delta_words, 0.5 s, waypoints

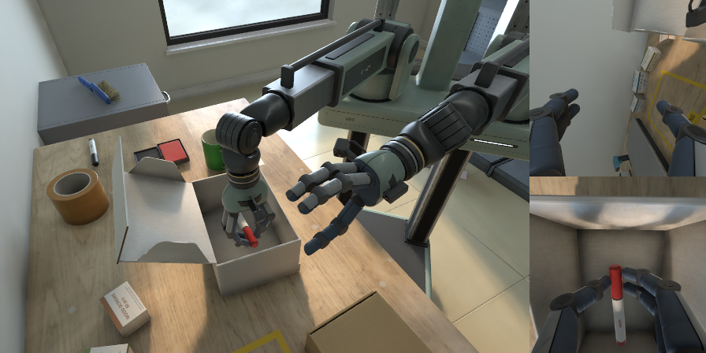R -35 555 438, 4 100 -8, -91 0 -42, 14, tips 0 -17 145, 12 14 146, -12 15 146. L 57 336 283, -82 25 -51, 19 97 17, 109, tips 0 64 146, 12 -62 147, -12 -62 147. Camera 619, 0 67 75, 100 1 0

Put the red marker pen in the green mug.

R left 35 up 143 away 92 tipnear 23 cw 7 tipright 5 close 14t500515493i500488495m500488495 L right 0 close 1t500500500i500500500m500500500
